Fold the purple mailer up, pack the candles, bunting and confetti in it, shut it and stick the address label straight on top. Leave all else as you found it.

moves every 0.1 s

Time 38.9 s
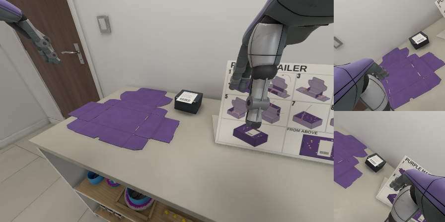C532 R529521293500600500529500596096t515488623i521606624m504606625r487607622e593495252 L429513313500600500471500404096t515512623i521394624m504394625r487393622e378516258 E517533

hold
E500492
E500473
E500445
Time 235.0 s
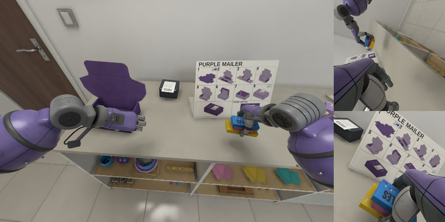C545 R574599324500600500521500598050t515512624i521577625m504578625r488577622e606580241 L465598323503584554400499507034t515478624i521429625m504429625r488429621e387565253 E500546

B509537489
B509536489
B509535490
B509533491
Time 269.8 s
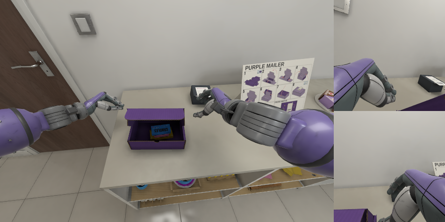C545 R528576331455581538531474591056t515511624i521582625m504582625r487583622e611558260 L447594351577561518499530405000t514460624i521451625m504450625r487449622e381545256 E500546

R495480513499491487500 L507502522504515507500t501496498
R490482511499491487500 L507502522504515508500
R479486505499491487500 L510504520504515508500i500499500
R467489500499490486500e472494537 L514507519504516507500t500495499
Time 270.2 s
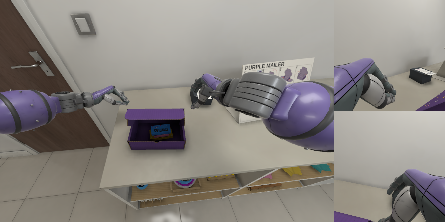C545 R522569334468589531512471595056t515511624i521582625m504582625r487583622e606554271 L451596360573568505473534410000t514460624i521451625m504450625r487449622e389542271 E500546

R459492496499491486500e464493541 L522514514504515507500
R454493494499491487500e457493541 L529518509504515507500
R452494493499491487500e452492538 L533521506504515507500
R451494492499491487500e449489535 L536523505504515507500t501496499
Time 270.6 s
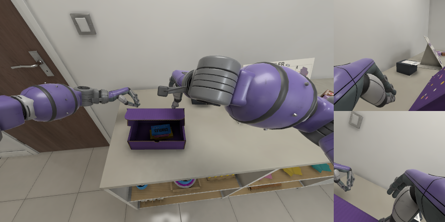C545 R502566332483595527492472596056t515511624i521582625m504582625r487583622e588550289 L464604363565576493449536421000t513460624i521451625m504450625r487449622e402545284 E500546

R451495492499491487500e447486530 L537524504504515507500
R454496493499491487500e449485524 L535523504504515507500
R470496495499494492500 L523514503503510505500i501498500
hold
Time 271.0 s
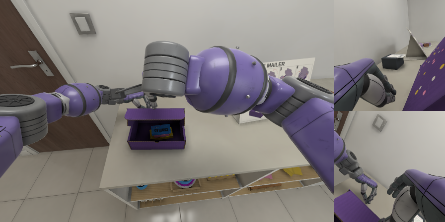C545 R487564329495597524479476595056t515511624i521582625m504582625r487583622e568544299 L476612364556581485433534434000t513460624i522451625m504450625r487449622e418550293 E500546

R500499500500500500500
hold
hold
R500501500 L500500501
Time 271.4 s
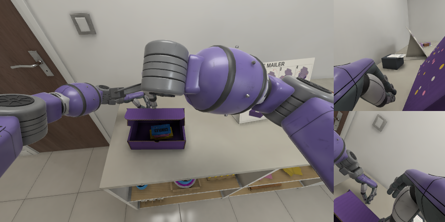C545 R487564329495597524479476595056t515511624i521582625m504582625r487583622e567544299 L475612364556581485434534433000t514460624i522451625m504450625r487449622e418550293 E500546

hold
R500501500
hold
hold
hold
hold
hold
hold
hold
hold
hold
hold
hold
hold
hold
hold
hold
hold
hold
hold
hold
hold
hold
hold
Li500499500
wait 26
Li500498500
hold
hold
hold
hold
hold
hold
hold
hold
hold
hold
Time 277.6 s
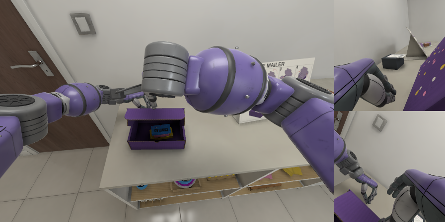C545 R487564329495597524479476595056t515511624i521582625m504582625r487583622e567544299 L475612364556581485434534433000t514460624i522451625m504450625r487449622e418550293 E500546

R500510500 L500504494
R501519500 L500509489
R501520499 L501510489
R501516497 L501506491
